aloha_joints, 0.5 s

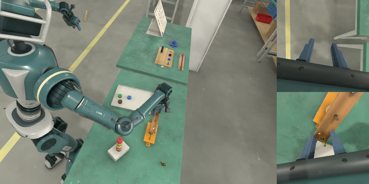R joints 40 52 -20 74 -126 104 107, 484 -486 161, 0 0 -100, -95 30 0, 36. L joints -50 121 43 97 -95 58 54, 558 396 308, 47 14 -87, 29 -96 0, 41. Torso joints 434. Base. Camera -183 -763 1045, 58 38 -72, 66 -74 14
[-0.866, 2.118, 0.747, 1.690, -1.662, 1.008, 0.936, 0.37, 0.692, 0.901, -0.357, 1.291, -2.190, 1.814, 1.866, 0.33, 0.434, 0.000, 0.000, 0.000]

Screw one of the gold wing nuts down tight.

[-0.867, 2.120, 0.747, 1.689, -1.661, 1.008, 0.936, 0.37, 0.827, 0.819, -0.456, 1.161, -2.231, 1.797, 1.680, 0.33, 0.434, 0.000, 0.000, 0.000]
